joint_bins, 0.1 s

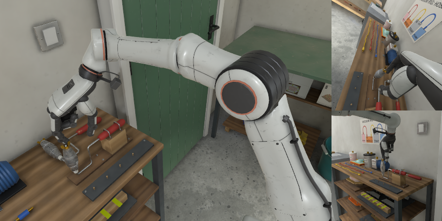R joints 12 26 75 14 80 -102, 708 0 170, 1 0 -100, 56 83 0, 31, tips 21 32 176, 20 106 178, 9 62 105, -14 58 93, -31 55 84. Torso joints 436. Camera 204 350 696, 38 -69 -62, -88 -47 -2

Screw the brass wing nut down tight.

128 126 131 128 128 126 51 128 128 128 129 127 128 128 128 128 128 128 128 128 128 128 128
